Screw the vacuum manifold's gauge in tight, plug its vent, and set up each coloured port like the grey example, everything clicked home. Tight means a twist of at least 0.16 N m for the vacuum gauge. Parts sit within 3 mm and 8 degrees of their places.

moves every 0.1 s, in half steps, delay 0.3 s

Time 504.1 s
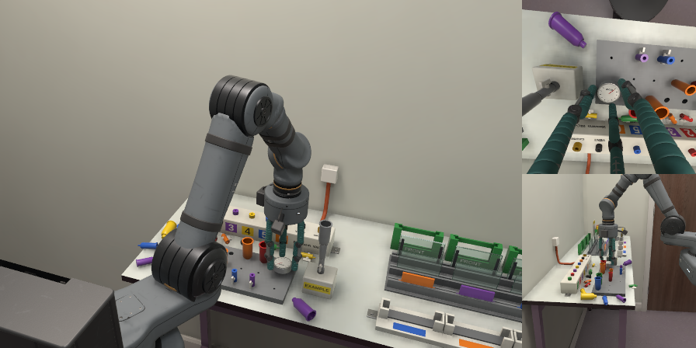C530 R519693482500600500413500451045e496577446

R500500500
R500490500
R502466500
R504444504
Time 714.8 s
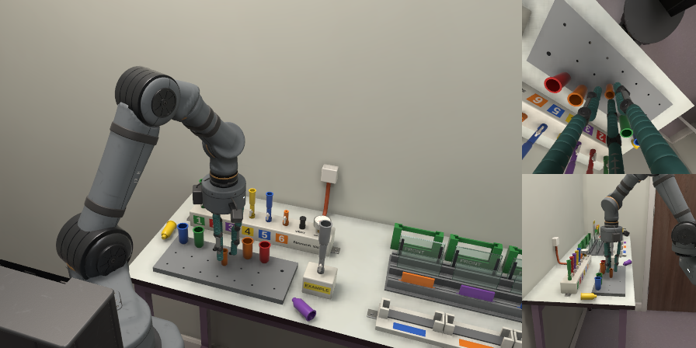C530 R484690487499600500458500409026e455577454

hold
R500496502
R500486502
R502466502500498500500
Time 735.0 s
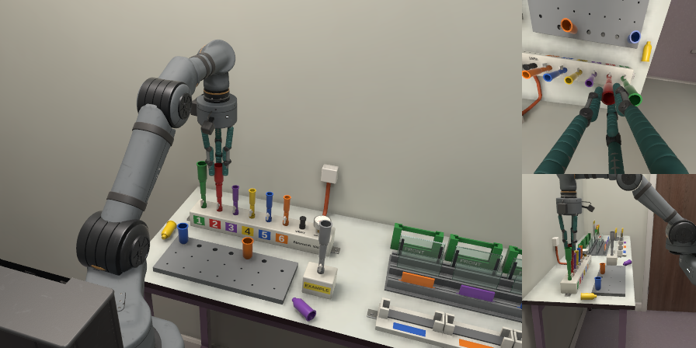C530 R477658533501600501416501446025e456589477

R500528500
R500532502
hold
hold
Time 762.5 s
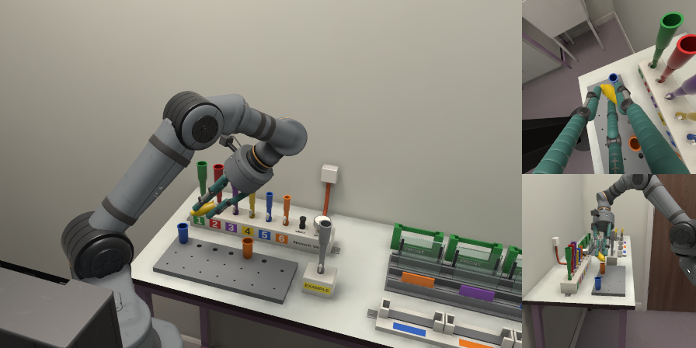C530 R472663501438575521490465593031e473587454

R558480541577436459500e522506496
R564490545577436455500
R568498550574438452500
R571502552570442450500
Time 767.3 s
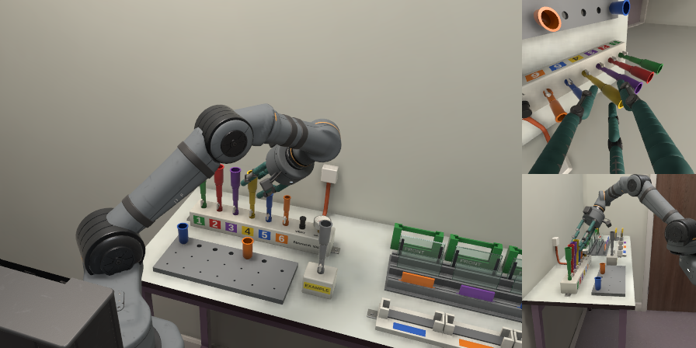C530 R502663523453570553412465468046e487595455

R509488491500500500491
R518474480
R522464474500496498500
R516458473501492490500
R496462478501486484500
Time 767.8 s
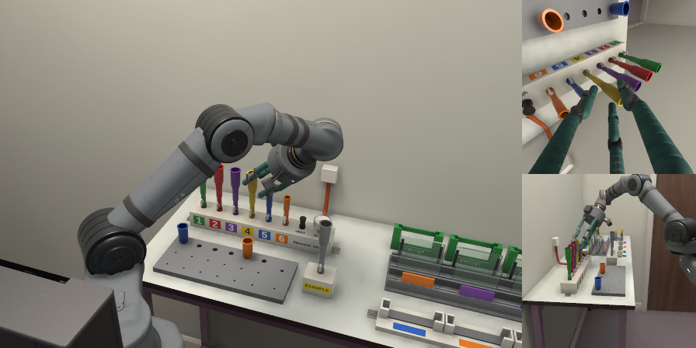C530 R504660521453570553412465468040e488594454

R452474482501472470500
R412486483502458458500e399458494
R382494482499442446500e367458493
R372498479495428438500
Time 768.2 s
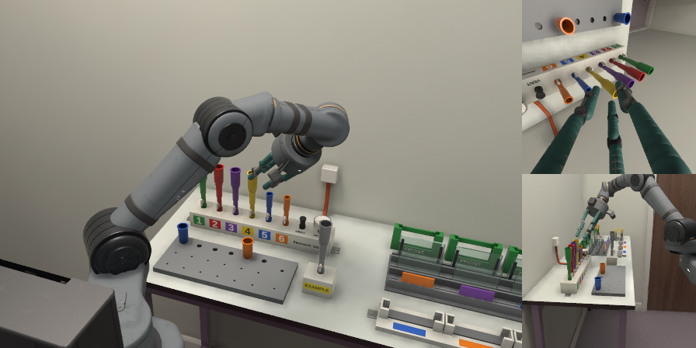C530 R502653516457576549412477458037e483588451

R372508477491418439500
R378522478487414443500
R396546483484418453500
R415566487483426461500
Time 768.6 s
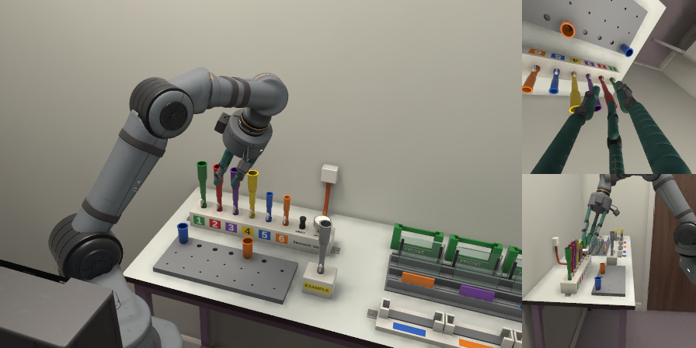C530 R476652511473592530441509420037e453578449

R441586491481432469500
R459596493482440475500
R478582498485458483500
R490554501491476491500
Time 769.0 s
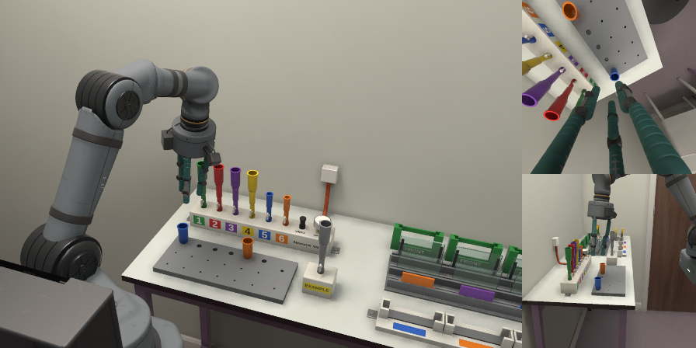C530 R458665508492599509497508400037e436578451

R500524500498490496500
hold
hold
hold
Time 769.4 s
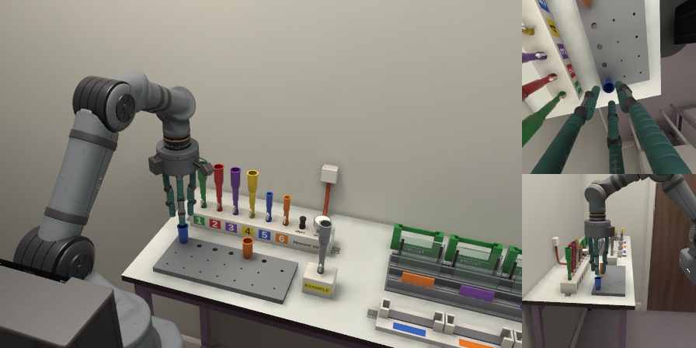C530 R455678508500600500520500402037e434582457

R500506502
R500514502
R498528502
R498538502
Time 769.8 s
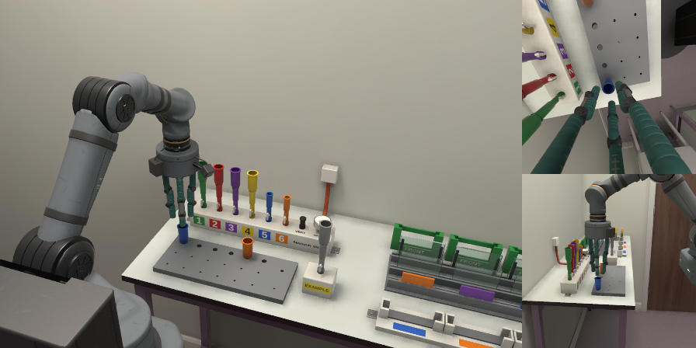C530 R455678508500600500520500402037e434582457

R500540502
R502534502500500500476e501522506
R502526500e500518504
R500516498
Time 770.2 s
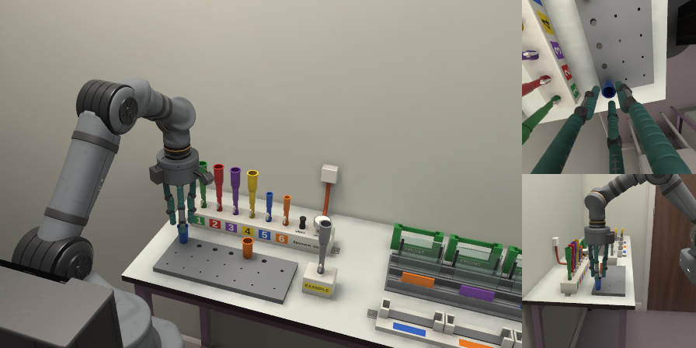C530 R455686509500600500520500402037e435585460

R500508500
hold
hold
hold
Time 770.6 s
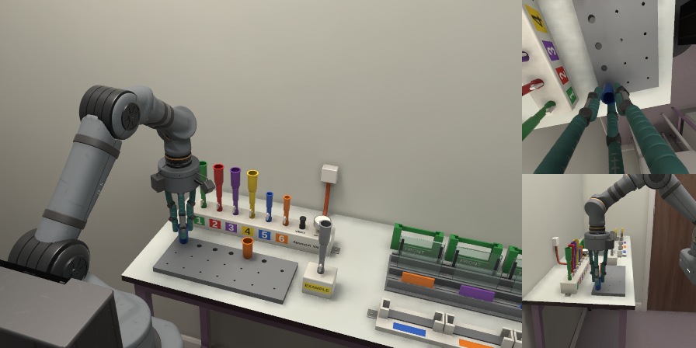C530 R455689508500600500520500402027e435588460

hold
R500498502
R500490502
R500470500
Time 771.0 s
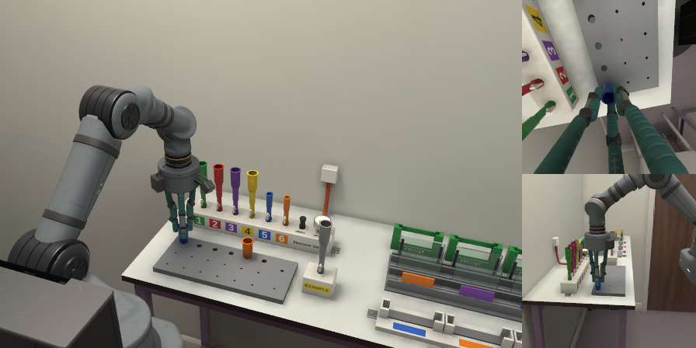C530 R455689508500600500520500402026e435588460

R500450500
R500424500500504500500
R500402500500508500500
R502388500500512500500
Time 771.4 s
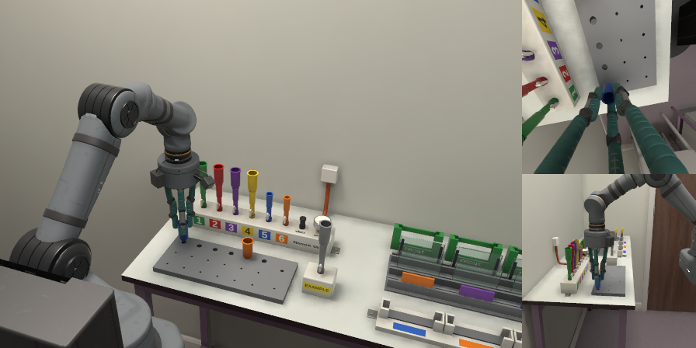C530 R455683509500600500520500402026e434585459

R506384501498518500500
R516384505498520502500
R529388508498522502500
R547404510498522502500
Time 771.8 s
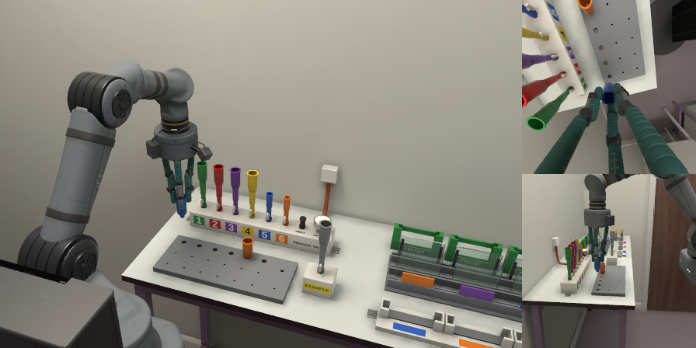C530 R455660509501600501511501401026e433578454

R566422517498522502500
R586444521498522502500
R603462525500522500500
R613482529500522500500
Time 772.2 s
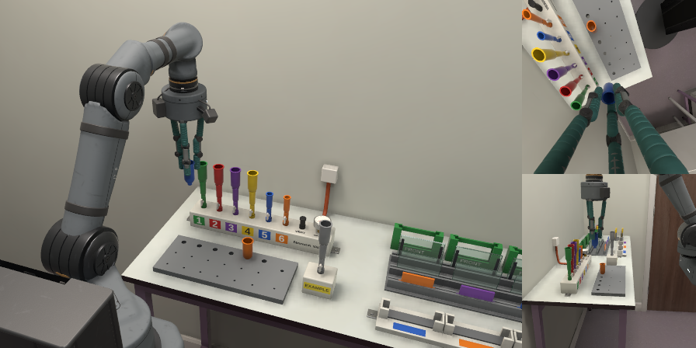C530 R464639511500600500495500400026e442576457

R619498528500522500500
R621514528502522502500
R615528526502518500500
R594542522502512500500e582538525
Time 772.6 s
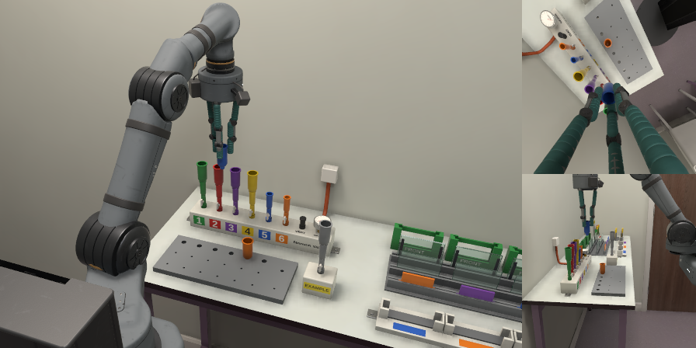C530 R487634516500600499479499402026e463582468

R572554520502506500500
R547560514
R527560508
R510546505
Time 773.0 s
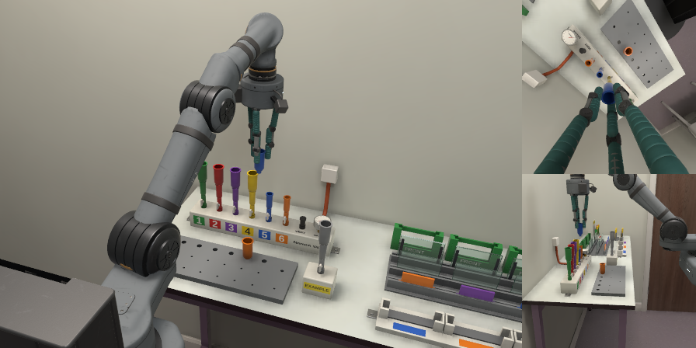C530 R507642521499600499469499405026e481591474

R504526502
R502512500
hold
hold
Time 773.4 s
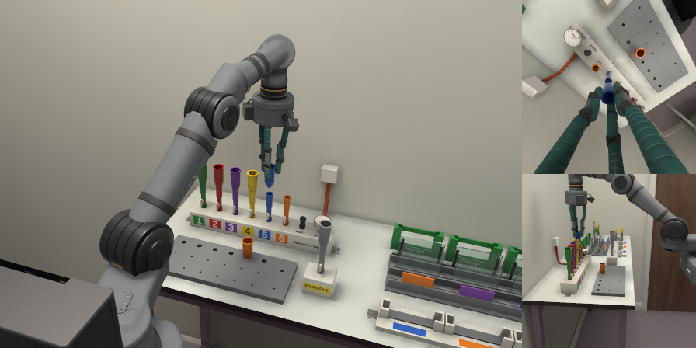C530 R511652522500600500469500405026e480593474

hold
R502506498
R502512496
R502516498
R500514500
